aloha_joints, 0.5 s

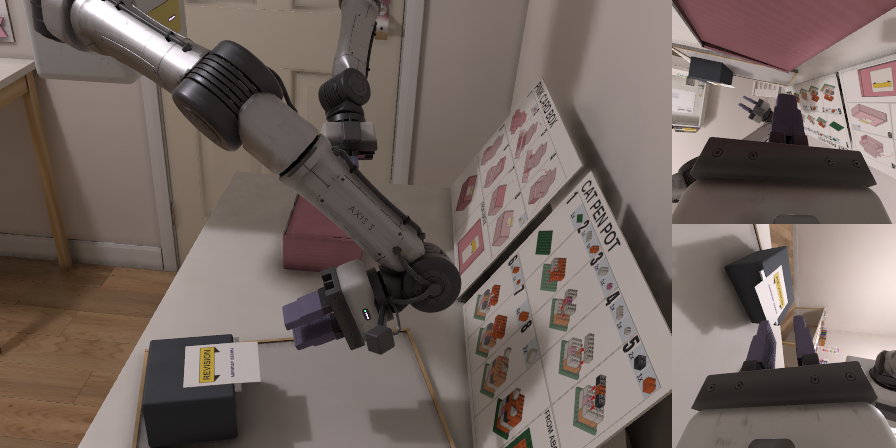R joints 85 40 -143 49 110 -115 73, 437 -550 937, -90 -25 -36, -34 -10 93, 25. L joints 90 7 -122 98 -140 16 56, 464 -148 943, 17 -72 -67, 97 25 -3, 0. Torso joints 470. Base. Camera 547 -1200 1473, -9 86 -51, 99 12 3
[1.573, 0.125, -2.129, 1.714, -2.435, 0.282, 0.985, 0.00, 1.489, 0.693, -2.488, 0.853, 1.917, -2.003, 1.272, 0.27, 0.470, 0.000, 0.000, 0.000]

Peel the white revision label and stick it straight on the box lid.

[1.574, 0.125, -2.129, 1.715, -2.434, 0.282, 0.985, 0.00, 1.344, 0.753, -2.392, 0.889, 1.824, -2.003, 1.325, 0.27, 0.469, 0.000, 0.000, 0.000]
